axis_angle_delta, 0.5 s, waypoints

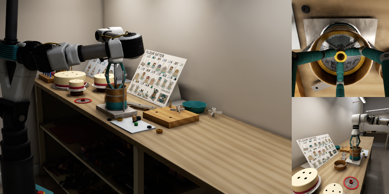R 488 -227 129, 0 0 -100, 75 66 0, 18, tips 0 -15 199, 14 8 198, -14 7 199. Base. Camera -1084 -1694 674, 75 60 -26, 63 -78 0

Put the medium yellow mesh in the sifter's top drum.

position: 0.0 -0.1 -0.2; rotation: 0.73 -0.61 -0.31 0.1; gripper: 3.0; thumb: 0.0 -0.6 0.0; index: 0.5 0.3 0.0; middle: -0.6 0.3 0.0
